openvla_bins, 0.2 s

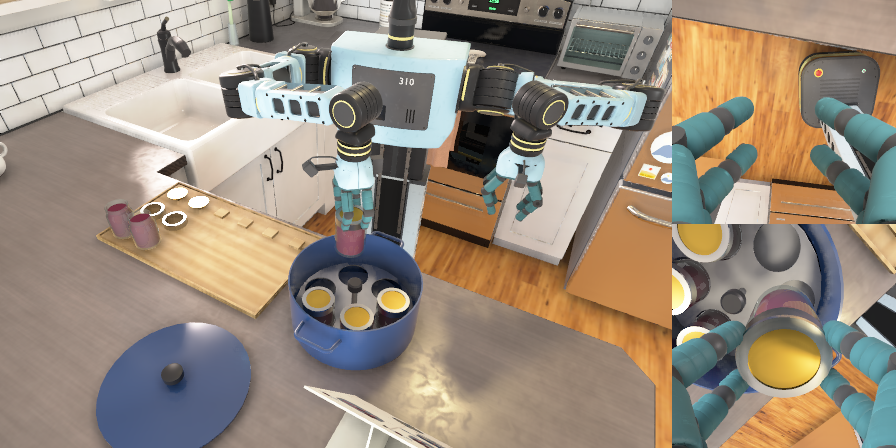R 30 -20 842, -1 77 64, -19 -63 75, 47, tips 19 -31 130, 19 32 131, -19 32 131, -19 -32 131. L 351 -36 887, 0 77 64, -94 -23 27, 38, tips 18 27 131, 19 -27 131, -19 -27 131, -19 27 131. Base. Camera 754, 1 -77 -64

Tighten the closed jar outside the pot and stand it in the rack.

159 133 121 128 103 108 73 128 128 128 128 128 128 128 128 128 128 128 128 128 128 128 128 128 128 86 128 128 128 128 128 128 128 128 128 128 128 128 128 128 128
